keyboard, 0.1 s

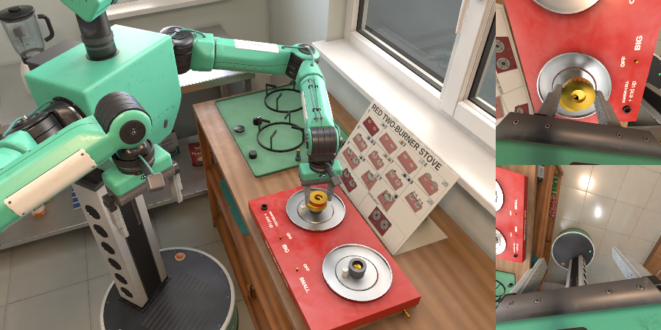R -214 573 549, 0 100 1, -73 0 -69, 110. L 154 892 887, 0 100 0, -99 0 -11, 54. Base. Camera 1055, -4 65 76, 100 6 0

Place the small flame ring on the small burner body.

L> d9 r2 s22 x10
